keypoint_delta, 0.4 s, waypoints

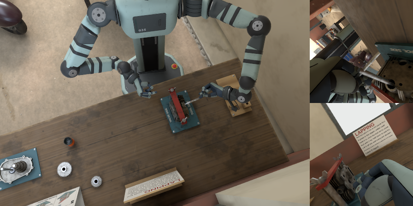R -27 1235 454, 97 17 -16, -16 2 -99, 0, tips 17 37 67, 15 40 104, 5 37 62, -8 34 55. L 190 1193 418, -91 29 -30, 19 -35 -92, 0, tips 12 -52 97, 19 -36 103, 4 -25 95, -9 -37 46. Base. Camera 1335, -2 95 31, 100 2 0

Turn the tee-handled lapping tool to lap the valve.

R500499502499500501499500501t500500500i500499500m500500500r500500500 L503511518494491511510514486t506480485i495515490m500502498r500500500 B500500500
